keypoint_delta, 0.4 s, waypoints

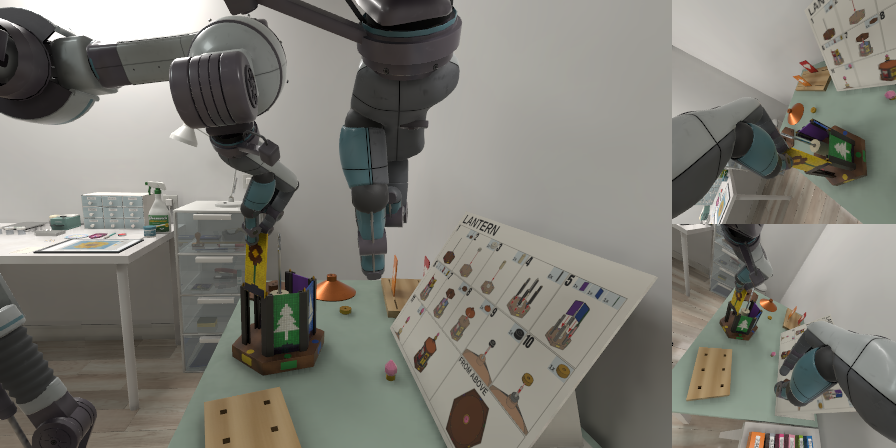R 38 87 329, 0 100 0, 19 0 98, 3, tips 22 41 153, 24 75 155, 9 54 93. L -128 129 600, -28 92 26, -53 8 -85, 0, tips 22 -46 153, 25 -63 154, 9 -56 79. Base. Camera 371, 0 18 98, 100 -2 0

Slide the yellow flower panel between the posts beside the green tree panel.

R500500500500500496501500505t500499500i500501500m500500500 L494506505508504493508505493t504483494i502508497m500501500 B500500500
